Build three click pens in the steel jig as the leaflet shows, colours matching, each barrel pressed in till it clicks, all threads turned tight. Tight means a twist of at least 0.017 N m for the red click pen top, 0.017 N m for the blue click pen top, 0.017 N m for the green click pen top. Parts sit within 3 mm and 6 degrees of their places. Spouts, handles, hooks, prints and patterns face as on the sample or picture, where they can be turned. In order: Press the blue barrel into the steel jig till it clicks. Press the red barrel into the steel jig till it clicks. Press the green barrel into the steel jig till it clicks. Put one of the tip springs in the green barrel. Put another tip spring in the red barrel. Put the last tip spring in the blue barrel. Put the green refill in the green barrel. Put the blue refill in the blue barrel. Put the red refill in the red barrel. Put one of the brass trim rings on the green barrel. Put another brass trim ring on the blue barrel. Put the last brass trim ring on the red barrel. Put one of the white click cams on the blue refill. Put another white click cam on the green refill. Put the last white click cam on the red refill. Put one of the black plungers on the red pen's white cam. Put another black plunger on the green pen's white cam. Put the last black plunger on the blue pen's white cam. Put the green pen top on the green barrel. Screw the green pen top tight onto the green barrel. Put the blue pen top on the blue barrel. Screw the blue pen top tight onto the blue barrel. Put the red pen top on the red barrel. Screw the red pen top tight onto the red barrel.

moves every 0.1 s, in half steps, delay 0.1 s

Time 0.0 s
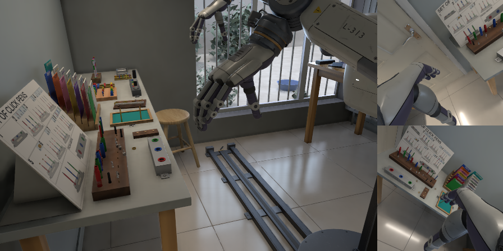C523 R518527517500600500403500475096t515488623i521606624m504606625r487607622l472604602e604501573 L517548375500600500597500525096t515512623i521394624m504394625r487393622l472396602e594535327

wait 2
Ri501500500r500489501l500498501
Ri502500500m501500500r500458494l502476507
Rm502500500r502437467l506446496
Rm502500500r503449447l507439468
Ri501500500r502476456l505461455
Rr501496479l501489465
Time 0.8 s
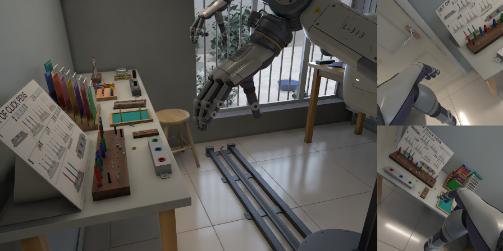C523 R518527517500600500403500475096t515488623i523606624m506606625r490540581l478542587e604501573 L517548375500600500597500525096t515512623i521394624m504394625r487393622l472396602e594535327

Rl500501483
Rr500500498
Rr500501496l501500497 B500499503
B500497510
Rr500500498 B500494520
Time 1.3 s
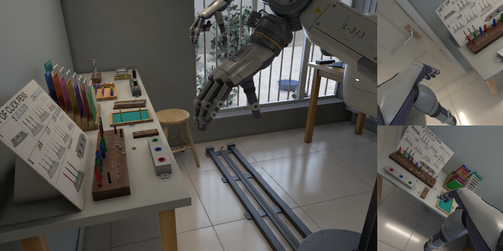C523 R517527517500600500403500474096t515488623i524605624m506606625r490540568l479539560e602501573 L518548375500600500597500526096t515512623i521394624m504394625r487393622l472396602e595535327

Rr500500499 B500492531
B500489540
B499486549
B498483557
B498481564
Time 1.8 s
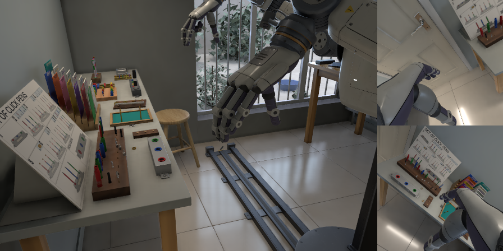C523 R507527502500600500408500461096t515488623i524605624m506606625r490540566l479539560e581501569 L528548361500600500592500539096t515512623i521394624m504394625r487393622l472396602e613535325

B497479570
B495478576
B493477578
B492477580
B490477581
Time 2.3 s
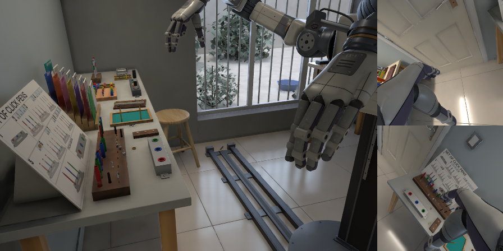C523 R496527471500600500422500437096t515488623i524605624m506606625r490540566l479539560e549501556 L554548342500600500578500563096t515512623i521394624m504394625r487393622l472396602e647535330

B489478581
B488478580
B488480576
B487483571
B487486566
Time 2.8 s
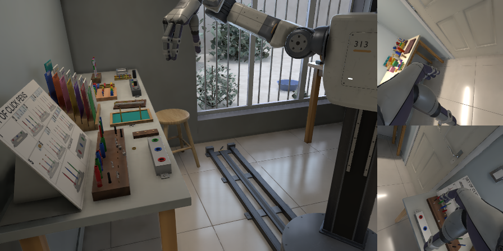C523 R497527438500600500444500417096t515488623i524605624m506606625r490540566l479539560e524501535 L590548331500600500556500583096t515512623i521394624m504394625r487393622l472396602e683535347

B489487559
B490489551
B491492543
B493494533
B495496523
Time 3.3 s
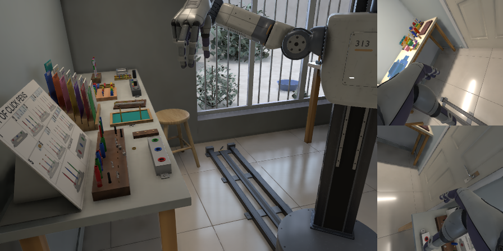C523 R505527417500600500461500408096t515488623i524605624m506606625r490540566l479539560e514501519 L617548330500600500539500592096t515512623i521394624m504394625r487393622l472396602e704535362

B497498513
hold
hold
hold
hold
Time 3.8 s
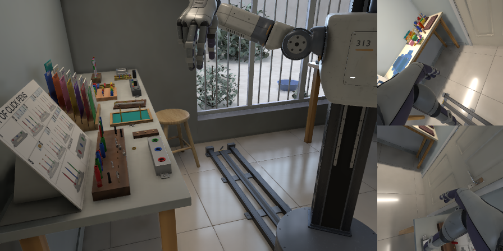C523 R507527414500600500464500407096t515488623i524605624m506606625r490540566l479539560e513501517 L622548331500600500536500593096t515512623i521394624m504394625r487393622l472396602e706535364

hold
R500496500 L500496500
R500488500e500486500 L500488500e500488500
R500472500e500472500 L500472500e500472500
R500456500e500458500 L500456500e500458500
R500444500e502448500 L500444500e498450500
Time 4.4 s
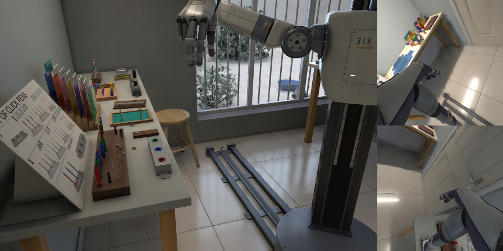C523 R507523414500600500464500407096t515488623i524605624m506606625r490540566l479539560e513496517 L622544331500600500536500593096t515512623i521394624m504394625r487393622l472396602e706530364

R500446500e502446500 L500446500e498448500
R500450500e500450500 L500450500e500450500
R500454500e500454500 L500454500e500452500
R500454500e500454500 L500452500e500454500
R500454500e500454500 L500454500e500454500
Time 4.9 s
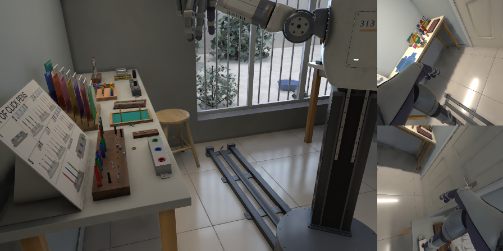C523 R507510414500600500464500407096t515488623i524605624m506606625r490540566l479539560e513483516 L622531331500600500536500593096t515512623i521394624m504394625r487393622l472396602e706517364

R500452500e500454500 L500452500e500454500
R500458500e500456500 L500458500e500456500
R500468500e498464502 L500468500e502462502
R500484500e496480501 L500484500e504476501
hold
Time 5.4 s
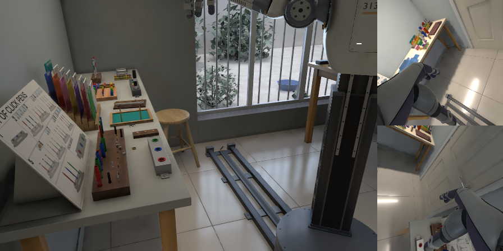C523 R507500414500600500464500407096t515488623i524605624m506606625r490540566l479539560e513473517 L622521331500600500536500593096t515512623i521394624m504394625r487393622l472396602e706507364

hold
hold
hold
hold
hold
R494498501
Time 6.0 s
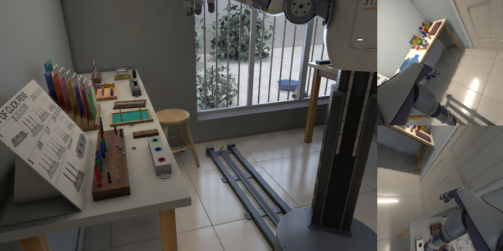C523 R507500414500600500464500407096t515488623i524605624m506606625r490540566l479539560e513474517 L622521331500600500536500593096t515512623i521394624m504394625r487393622l472396602e706507365

R484500500496500502500
R472500502495502505500e488534502
R458502503493502507500e482554500
R446506507491504507500e482564500
R435510508489506509500e482576500
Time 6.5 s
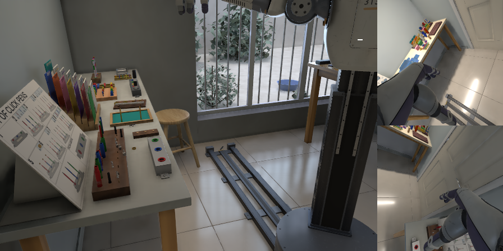C523 R501500414497600496463495407096t515488623i524605624m506606625r490540566l479539560e510483517 L622521331500600500536500593096t515512623i521394624m504394625r487393622l472396602e706507365

R425516514489510509500e481590496
R415524517489512509500e485600492
R410534522491516509500
R407548528493520507500
R409558532495522505500e503620477
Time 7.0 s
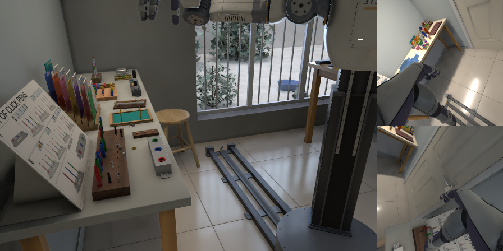C523 R480506418488599488454484412096t515488623i524605624m506606625r490540566l479539560e507508515 L622521331500600500536500593096t515512623i521394624m504394625r487393622l472396602e706507365

R414574537496524502500e511622472
R420586538500524498500e518618469
R431598541503526496500e526610466
R445602539507524493500e529600462
R460604537509522491500e533592461
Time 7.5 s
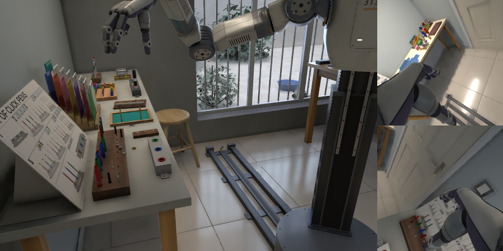C523 R460526428488599489437484424096t515488623i524605624m506606625r490540566l479539560e512537507 L622521331500600500536500593096t515512623i521394624m504394625r487393622l472396602e706507364

R472602532509520489500e536582463
R481598529508518487500e536570465
R491586523509516489500e532556470
R498570518509512489500e527544474
R502550512507508493500e520530481
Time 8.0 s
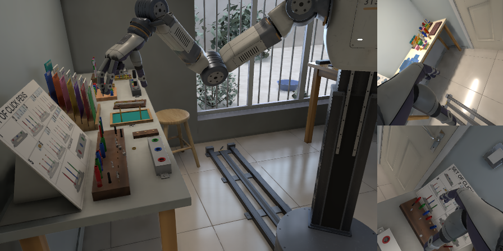C523 R455551435497600497425496434096t515488623i524605624m506606625r490540566l479539560e520554499 L622521331500600500536500593096t515512623i521394624m504394625r487393622l472396602e706507365

R501530506505504495500e511518489
R501514504
R500504502
hold
hold
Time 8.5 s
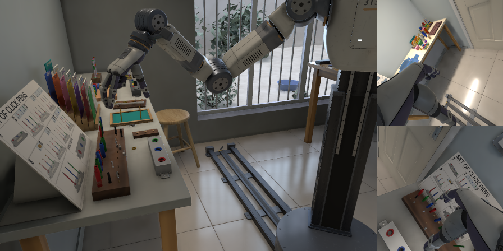C523 R455556437500600500423500436096t515488623i524605624m506606625r490540566l479539560e522556497 L622521331500600500536500593096t515512623i521394624m504394625r487393622l472396602e706507364

R493506495t500509501i500488501m500491500 L483512506502516498500
R487514492t500512501i500485501m500488500 L463524513503532494500
R485520490t500513501i500487500m500488500 L448536519505542493500
R483520490t500512500i500489500m500488500 L443538524505548493500
R485520490t500513500i500488500m500488500 L439542528505554495500
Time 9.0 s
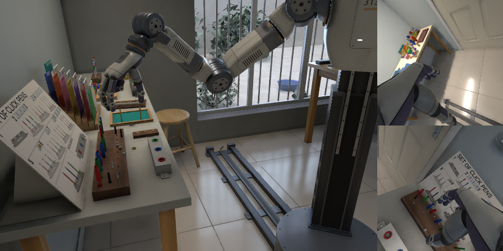C523 R452560435500600500423500436073t515502624i524589625m506592625r490540566l479539560e521556496 L613527334505600502559495581096t515512623i521394624m504394625r487393622l472396602e701510364

R485520490t500512500i500488500m500488500 L434544533504558498500
R485520490t500512500i500488500m500488500 L430546535502562500500
R483520490t500511500i500488500m500488500 L426546538499564504500
R480522488t500510500i500489500m500488500 L422546540497564508500
R480524488t500509500i500495500m500489500 L421548544496566513500
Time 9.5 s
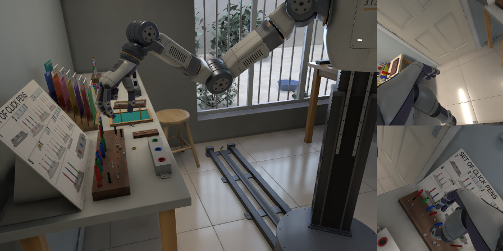C523 R448565433500600500423500436035t515520624i524569626m506573625r490540566l479539560e521556494 L596538343505600500592495539096t515512623i521394624m504394625r487393622l472396602e692518364

R480524486t500508500i500496500m500495500 L419546547494566515500e459534509
R480524488t500503500m500496500 L415544547492564519500
R480524488t500499500i500499500m500499500 L416542549489560524500
R480524488t500504499i500497499m500496499r500500499l500500499 L416540551487558528500
R482524488t500501500i500499500m500499500 L416536551486554532500
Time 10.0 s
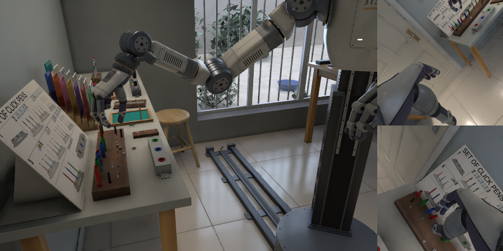C523 R443571430500600500423500436024t515526624i524565625m506565625r490540566l479539560e520555491 L574549355486599494598513485096t515512623i521394624m504394625r487393622l472396602e680528368

R482522488t500506499i500497499m500497499 L418532549485550536500
R482522488t500500501i500501500m500501500 L420530549483544539500
R482522488r500500501 L420526549483538539500
R483522490l500500501 L423522546481532539500
R481520490 L427520546481526541500
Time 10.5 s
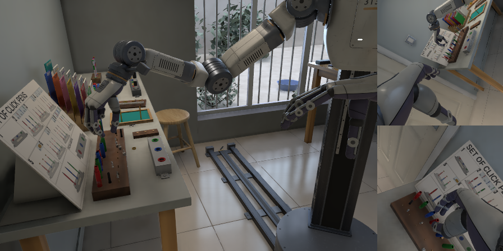C523 R439576427500600500423500436021t515528625i524565625m506565625r490540566l479539559e520554488 L552556367453588491577536448096t515512623i521394624m504394625r487393622l472396602e668540376

R483520490t500500499 L433518541481520539500
R487518492 L436516538481516537500e462536537
R489516493 L440514534482512535500e469522528
R489514493498500500500 L446512531482508533500e477514521
R489514493 L453512528484504530500e478514521
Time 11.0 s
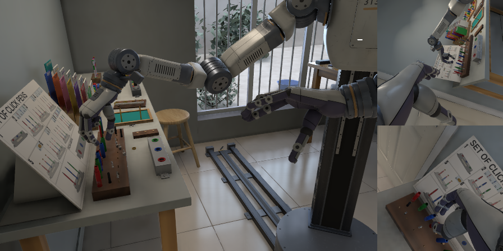C523 R435581424500600500423500436022t515528624i524565625m506565625r490540567l479539560e519553484 L535559376427567487556547432096t515512623i521394624m504394625r487393622l472396602e659548384

R491514493 L459510523485502526500e481514523
R491514495 L464510521487500522500e480512521
R491512495 L470508518488500518500e482510518
R494508497 L481504510491500511500e491508511
R498504498 L493500505497500504500
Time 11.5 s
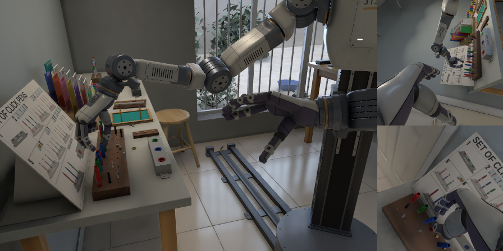C523 R433584423500600500423500436022t515528624i524565625m506565625r490540567l479539560e518552482 L526560381417552481547549427096t515512623i521394624m504394625r487393622l472396602e655551389

hold
hold
hold
R496514501
R494530499
R496538499
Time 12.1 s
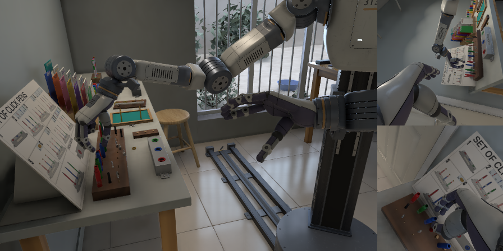C523 R433585423500600499423500436022t515528624i524565625m506565625r490540567l479539560e518552482 L526560381417552481547549427096t515512623i521394624m504394625r487393622l472396602e655551389

R498534498
R500526500
R500520500
hold
R500504500502500500500
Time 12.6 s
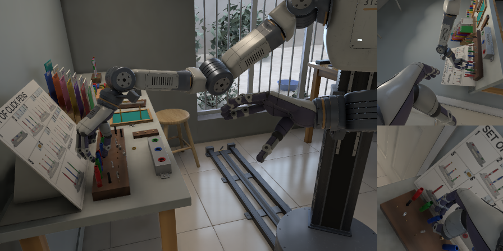C523 R432593423500600499423500436022t515528624i524565625m506565625r490540567l479539560e519554481 L526560381417552481547549427096t515512623i521394624m504394625r487393622l472396602e655551389

hold
hold
Rt500504500i500496500m500496500
hold
Ri500496500m500496500
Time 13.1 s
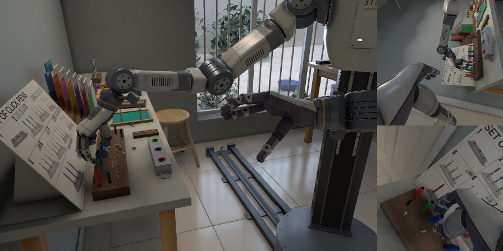C523 R432593423500600500423500436018t515530624i524563625m506563625r490540567l479539560e519553481 L526560381417552481547549427096t515512623i521394624m504394625r487393622l472396602e655551389

Rt500503500i500496500m500495500
Rt500503500i500496500
Rt500503500i500496500m500495500
Rt500503500i500496500m500495500
Rt500499500i500496500m501500500
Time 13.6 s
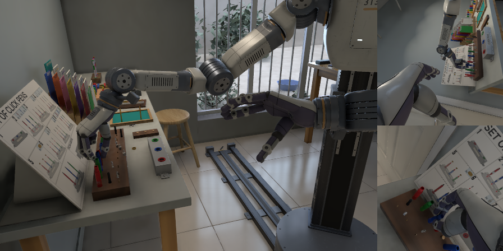C523 R432593423500600500423500436008t515534624i524557625m506557625r490540567l479539560e519553481 L526560381417552481547549427096t515512623i521394624m504394625r487393622l472396602e655551389

Ri500496500m500501500
Ri500495500
Rt500504499i499499499m500497499r500500499l500500499
Rt500506499m500496499r500500497l500500497
R500498500
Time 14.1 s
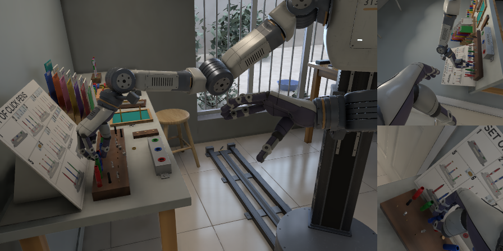C523 R432593423500600500423500436007t515533624i524552625m506557626r490540566l479539560e519553481 L526560381417552481547549427096t515512623i521394624m504394625r487393622l472396602e655551389

R500484500t500504499r500500497l501500497
R500464500i500499500r500501498l501501498
R500440502r500501498
R504424503r500501498l500501499
R522420515
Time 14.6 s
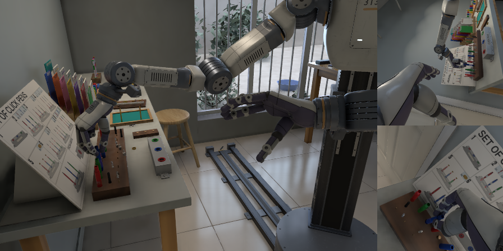C523 R432585423500600500423500436005t516534624i523553625m506557626r490541562l479540556e518551482 L526560381417552481547549427096t515512623i521394624m504394625r487393622l472396602e655551389

R544428531
R568456546500500500500
R580482556
R588500559
R588502559
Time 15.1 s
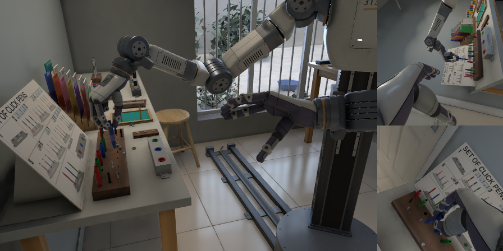C523 R446572433499600500423499436005t516534624i523553625m506557626r490541561l479540555e524559497 L526560381417552481547549427096t515512623i521394624m504394625r487393622l472396602e655551389

R588502559t499504499m500496498l500500499
R586506559t499505499m500495498r500501499e561544549
R578520555r500501498
R564536544
R540550529l500500499
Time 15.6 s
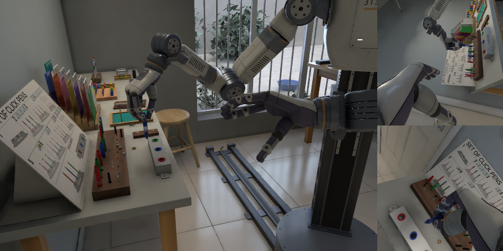C523 R467574447499600500423499436005t515534624i523553625m507556626r490542560l478540554e539570509 L526560381417552481547549427096t515512623i521394624m504394625r487393622l472396602e655551389

R518552514t499504499m499496498
R506536503l501500500
Rr500500501
R500502500t500504499
Rl500500501
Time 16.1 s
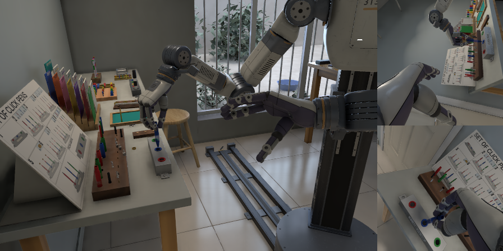C523 R471582449500600500423500436005t515534624i523553625m506556626r490542560l479540554e544573511 L526560381417552481547549427096t515512623i521394624m504394625r487393622l472396602e655551389

hold
R500502500502500502500t500506498
R502506498504500503500m500496498l500500499
R502516498r499500499
R502526498502500502500m500495498
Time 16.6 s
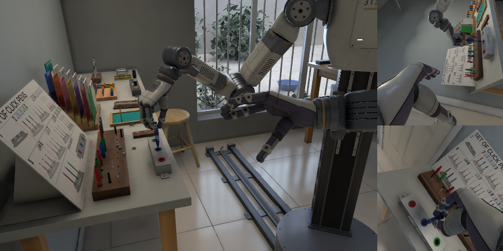C523 R471583449498600502423500436005t516535624i523553625m506556626r490542560l478540554e545573511 L526560381417552481547549427096t515512623i521394624m504394625r487393622l472396602e655551389

R500532500t499506498i500498499r500500498
R500530502t499508498m500494497r500501498l500501498
R500528502t499509497i499497499m500493497r500501498
R502530502t499510497r500501498
R500530502t500511496i499497499m499492496
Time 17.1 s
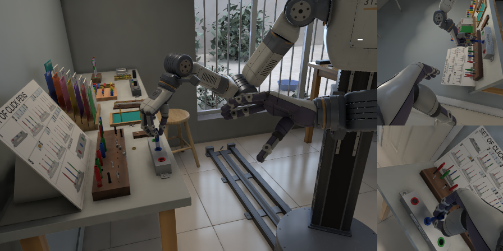C523 R471590450498600502423500436004t515535624i523552624m507556625r490543557l478541552e548575512 L526560381417552481547549427096t515512623i521394624m504394625r487393622l472396602e655551389

R500532502t500513496l500500499
R498524500m499491496
R500516500r500500499
Rt498512496
Rt498511496
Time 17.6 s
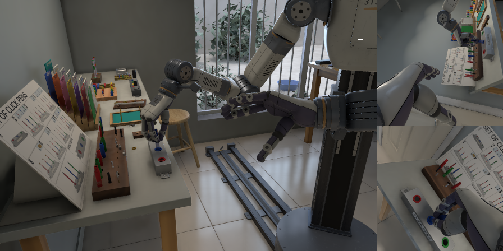C523 R471593450497600502423499436001t517537623i522550623m506556625r490543556l478541551e549576512 L526560381417552481547549427096t515512623i521394624m504394625r487393622l472396602e655551389

hold
Rt498514496m499489495
R502512498t498517494i500497499m499487494
R503514496t498517493
R503520496m500486493
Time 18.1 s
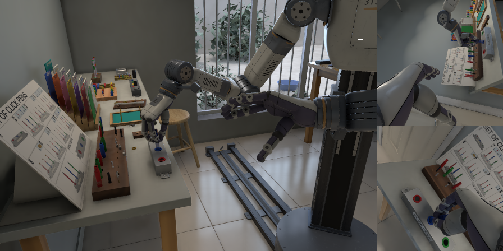C523 R471594449497600502423499436000t517538623i523548623m505557625r490543556l478541551e549576512 L526560381417552481547549427096t515512623i521394624m504394625r487393622l472396602e655551389

R504524498
R502526500t497514495i499497499m501486493
R502524502
R500520502
R500516500
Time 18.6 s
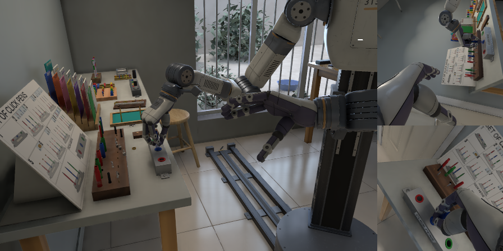C523 R472597449497600502423499436000t517538623i522546622m507557625r490543556l478541551e551576512 L526560381417552481547549427096t515512623i521394624m504394625r487393622l472396602e655551389

Rt496517493i500500499m498487494
hold
hold
R500516502t496521491i499498499m498483491
R500522502t496522490
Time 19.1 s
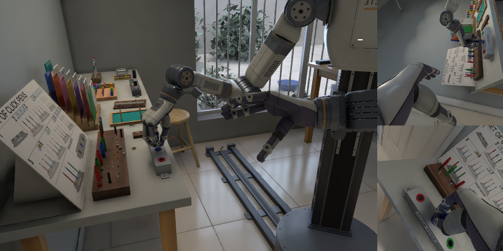C523 R472597449497600502423499436000t517538623i522546622m507557625r490543556l478541551e551576512 L526560381417552481547549427096t515512623i521394624m504394625r487393622l472396602e655551389

R500524502i499496499
R501524506
R501522506
hold
hold
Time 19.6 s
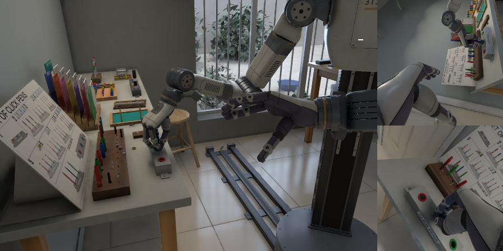C523 R472600448497600502423499436000t518541623i523549624m505555624r490543556l478541551e552577512 L526560380417552481547549427096t515512623i521394624m504394625r487393622l472396602e655551389

R501502506t495519491i498492496
R501492506
R499492506
hold
Rt494520491m500483492
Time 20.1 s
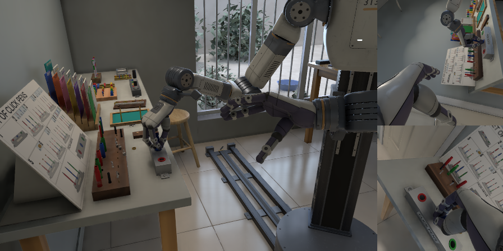C523 R472599448498600502423500436000t517540623i523549623m505555625r490543556l478541551e551577512 L526560380417552481547549427096t515512623i521394624m504394625r487393622l472396602e655551389

hold
hold
Rt497511496i499496499m499491496
Rt501500500i500501500m499500500
Rt500498500i500502500m499502500
Rt500496499i500504499m500504499
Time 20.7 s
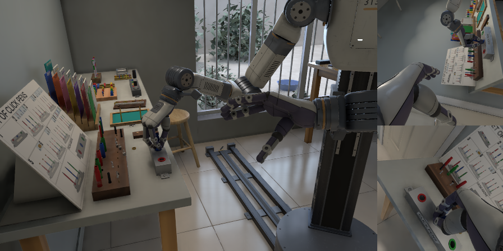C523 R472599448498600502423500436000t517539623i523549624m505556626r490543556l478541551e551577512 L526560380417552481547549427096t515512623i521394624m504394625r487393622l472396602e655551389

R501498504t498491500i501511501m500508499r500499502l500500501
Rt497489500i501512501m501508499r500497503l501497503
Rt497492501i501510502m501506500r500498506l501498505
Rt498497501i500505501m501502500r500499504l501499503
R500486500i500503501r500500503l501500502
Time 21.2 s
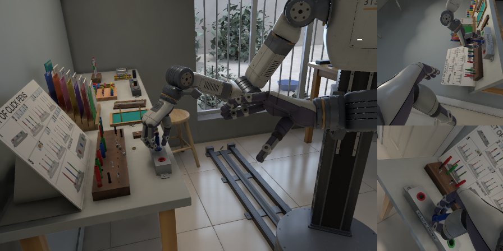C523 R472598449498600503423500436022t515528624i524563625m506566625r490540560l478539555e551577512 L526560381417552481547549427096t515512623i521394624m504394625r487393622l472396602e655551389

R500460500m500499500r500500502l500500502
R498432498500502500500r500500502
R500410498r500500502l500500502
R490406487500510500500r500500502
R476414469500518500500r500500502l501500502
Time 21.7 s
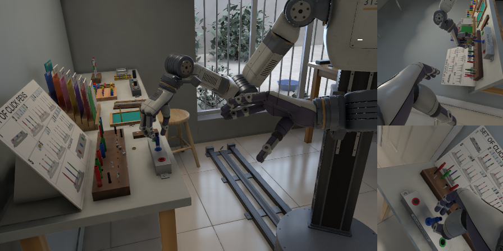C523 R472584449498600503422500437022t515528624i524565626m506565625r490540564l478539557e544573511 L526560381417552481547549427096t515512623i521394624m504394625r487393622l472396602e655551389

R459440447500528498500r500500502
R444468429498534498500
R437490417498538500500l500500501
R434498414498542500500
R434500414498544500500
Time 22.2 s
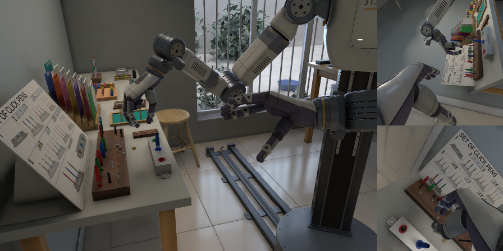C523 R461573435499600502410500457022t515528624i524565626m506565625r490540566l479539559e532567496 L526560381417552480547549427096t515512623i521394624m504394625r487393622l472396602e655551389

R434500414498544500500
R434502414498542502500
R436502413498538502500
R441514421498534500500
R451532432498530500500
